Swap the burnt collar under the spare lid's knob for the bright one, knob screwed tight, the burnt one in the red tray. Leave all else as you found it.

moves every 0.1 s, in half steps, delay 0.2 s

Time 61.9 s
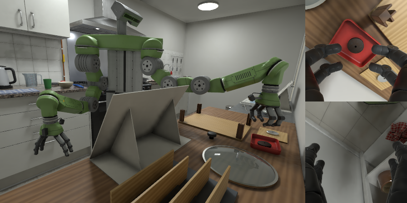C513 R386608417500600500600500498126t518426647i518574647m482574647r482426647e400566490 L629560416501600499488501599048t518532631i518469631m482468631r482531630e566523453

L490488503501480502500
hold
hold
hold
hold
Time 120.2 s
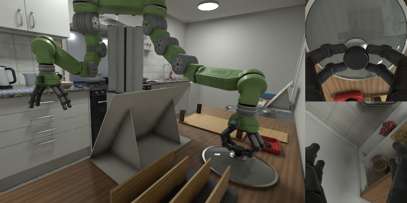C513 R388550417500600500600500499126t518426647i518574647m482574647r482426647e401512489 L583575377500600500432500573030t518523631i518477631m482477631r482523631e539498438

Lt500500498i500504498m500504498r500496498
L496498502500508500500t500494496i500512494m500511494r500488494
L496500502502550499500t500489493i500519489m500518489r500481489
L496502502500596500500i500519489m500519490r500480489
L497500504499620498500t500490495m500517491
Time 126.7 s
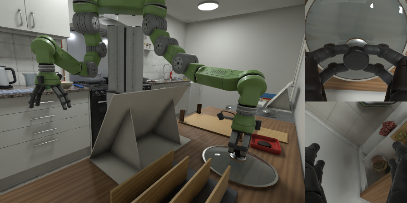C513 R388551417500600500600500499126t518426647i518574647m482574647r482426647e401512489 L583576377500600500570500571020t519518628i518482629m482482629r482519629e539497438

L499500503501626502500t500492496i500516493m500516493r500482491
L498500501500624500500i500515493m500515493r500483491
L496500502499626498500t500493496i500514493m500514493r500484492
L496500502499628498500t500494497i500513494m500513494r500485493
L496500502502626499500i500512494m500512495r500485493
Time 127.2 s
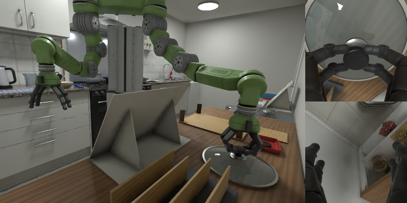C513 R388550417500600500600500499126t518426647i518574647m482574647r482426647e401512489 L583576377500600500595500469021t519518629i518482629m482481629r482519630e539496438

L497500504502626499500t500494497
L497500504500626500500r500486493
L497500504500626500500
L496500502500626500500
L496500502499626498500t500496498i500509496m500509497r500489495
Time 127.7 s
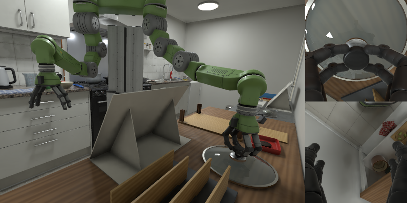C513 R388551417500600500600500499126t518426647i518574647m482574647r482426647e401512489 L583576377500600500512500401021t519519629i518482629m482481630r482519630e539495438

L496500502500626500500t500499499i500503499m500503499r500496499
L496500502500626500500t500501500i500500501m500499500r500500501
L496500502500624500500t500501500i500499500r500501500
L497500504499610498500t500502500i500499500m500499500r500501500
L497498504500526500500t500502500i500498500m500498500r500502500
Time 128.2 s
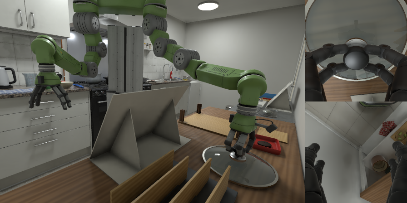C513 R388550417500600500600500499126t518426647i518574647m482574647r482426647e401512489 L583576377500600500416500446024t519520629i518480630m482480630r482521631e540493437

L497496504500436500500t500506500i500495500m500494500r500505500
L499496503500384500500t500507501i500493500m500493500r500506500
L498498501498374501500t500504501i500494500r500504500
L498496501498374501500i500497500m500498500
L497496504500374500500
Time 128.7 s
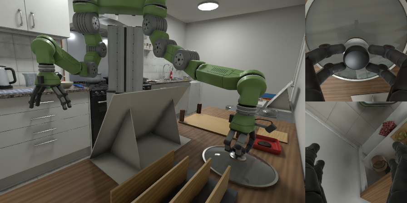C513 R388551417500600500600500499126t518426647i518574647m482574647r482426647e401512489 L583576377500600500429500429037t519527630i518474630m482474630r482526631e539493438

L498496501499376498500i500501500
L498496501499376498500
L496498502500374500500
L497496504500374500500t500497500i500502500m500502500r500497500
L499498503500374500500t500495500i500505500m500504500r500495500
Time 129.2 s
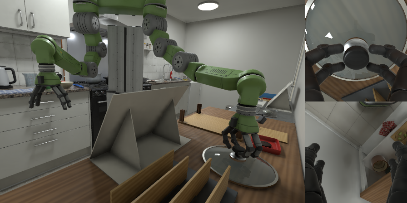C513 R388550417500600500600500499126t518426647i518574647m482574647r482426647e401512489 L583576377500600500534499406039t519527630i518473630m482472630r482527631e539496438

L499498503498382501500m500504500r500495500
L498496501498424501500t500497500i500505500m500504500r500495500
Li500505500m500504500r500495500
L496498502500496500500t500498500i500505500m500504500r500495500
Lt500497500i500499500m500504501r500501500
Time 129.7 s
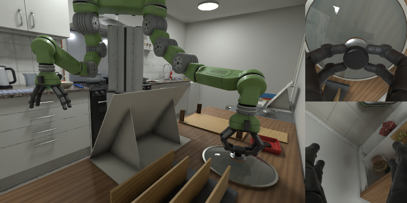C513 R388550417500600500600500499126t518426647i518574647m482574647r482426647e401512489 L583575377500600499595500468028t519522630i518478630m482477630r482521631e539497439

Lt500499500m500499500
L497500504500508500500t500495497i500511495m500509495r500488494
L497506504502548499500t500489493i500522488m500519489r500478487
L497512504502592499500t500484490i500527483m500525484r500472482
L497514504500616500500t500486492i500525485m500523487r500474485
L497516504500620500500t499487494i500524487m500522488
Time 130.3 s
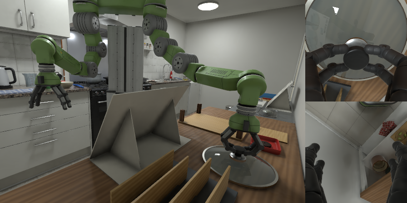C513 R388550417500600500600500499126t518426647i518574647m482574647r482426647e401512489 L583576377500600500590500456022t519519629i518481629m482482628r482519629e539497438

L499516503500622500500
L497516504502620499500r500475487
L497516504502608499500r500476487
L497516504503592501500
L497516504501574502500
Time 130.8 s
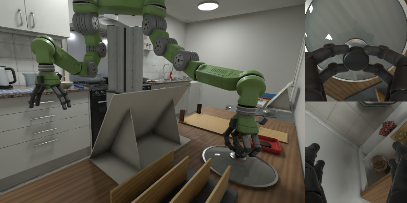C513 R387551417500600500600500499126t518426647i518574647m482574647r482426647e401512489 L583576376501600499507499400020t518518628i518482628m482482628r482518628e540494437

L497516504501560502500
L497516504500536500500
L497516504502516499500
hold
hold
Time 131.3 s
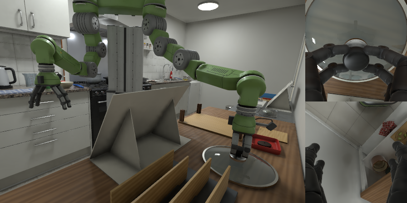C513 R387551417500600500600500499126t518426647i518574647m482574647r482426647e401512489 L583576376500600499451499413020t518518628i518482628m482482627r482518628e540493437

Lt500490495i500519491m500518492r500481491
Lt500497499i500507498m500507498r500492498
L497516504501506502500t500501500i500501500m500501500r500499500
Lt500501500i500499500m500500501r500500501
Lt500502500m500499500r500501500
Lt500503501i500499500m500498501r500501500
Lt500506502i500495501m500494502r500506501
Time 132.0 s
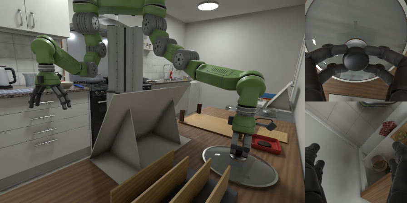C513 R387550417500600500600500499126t518426647i518574647m482574647r482426647e401512489 L583576376500600499450499413024t518519628i518480628m482481627r482520628e540493437

Lt500512503i500489502m500488503r500512502
Lt500513503i500488503m500487503r500513502
Lt500506502i500493502m500493502r500507501
L497492504i500499501m500499501r500501501
L497484504t501498499
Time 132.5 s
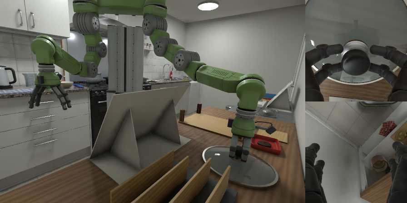C513 R388551416500600500600500499126t518426647i518574647m482574647r482426647e401512489 L583579376500600500449500414046t518531631i518470630m482470630r482530630e540494437

L497476504
L497462504
L497446504500498500500t500502503i500497504m500497504r500503504
L490436512500490500500t500506509i500492511m500492511r500508511
L482428523500482500500t500510515i500492513m500492513r500508513
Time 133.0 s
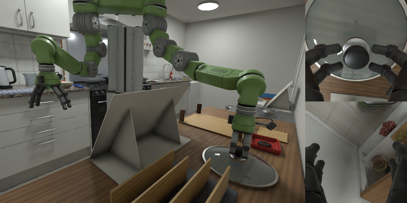C513 R388550417500600500600500499126t518426647i518574647m482574647r482426647e401512489 L583574377500600499449500414047t519532630i518469631m482469631r482531631e539494438

L474422536501472502500t500508511i500492510m500492510r500508510
L466420547501462502500
L464422552503458501500t500503502
L465428550503460501500t500500499
L474444536503468501500t500501499
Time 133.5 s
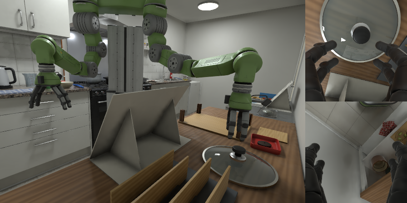C513 R388550417500600500600500499126t518426647i518574647m482574647r482426647e401512489 L579556383501600498466499406070t519542646i518457645m482457645r482543646e533498447

L481464523504478503500
L490482512504488503500
hold
hold
hold
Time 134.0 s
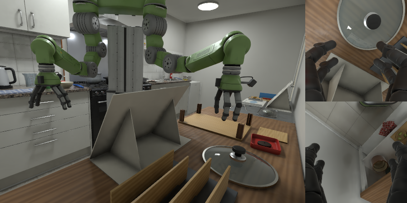C513 R388550417500600500600500499126t518426647i518574647m482574647r482426647e401512489 L573543391501600499490499401071t519544646i518456646m482457646r482544646e529498453

hold
hold
hold
L497498504
hold
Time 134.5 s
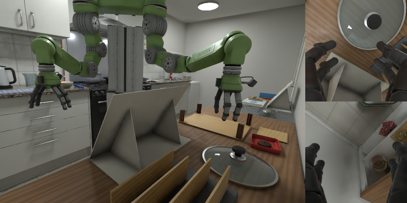C513 R388550417500600500600500499126t518426647i518574647m482574647r482426647e401512489 L573544391500600500490500400071t519544646i518456646m482457646r482544646e529497452

hold
hold
hold
hold
hold
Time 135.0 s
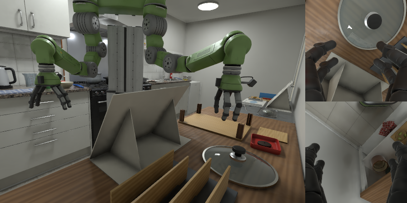C513 R388550417500600500600500499126t518426647i518574647m482574647r482426647e401512489 L573544391500600500490500400072t519544646i518456646m482457646r482544646e529497453

hold
hold
hold
hold
hold
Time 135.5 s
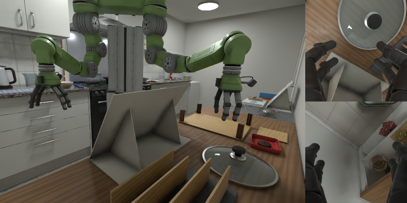C513 R388550417500600500600500499126t518426647i518574647m482574647r482426647e401512489 L573544391500600500490500400072t519544645i518456646m482457646r482544646e529497453

done
